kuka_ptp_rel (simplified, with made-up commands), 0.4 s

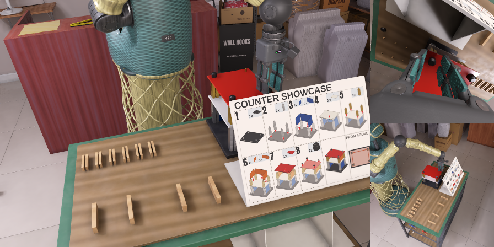R joints 140 -14 24 86 -7 -52 33, 763 125 1027, 0 0 -100, -2 -100 0, 36. Torso joints 611. Camera 1474 -425 1491, -78 29 -56, 39 92 -8

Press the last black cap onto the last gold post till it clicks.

PTP_REL {A1 -0.98, A2 -0.33, A3 3.56, A4 -4.24, A5 -2.75, A6 -3.86, A7 3.94}
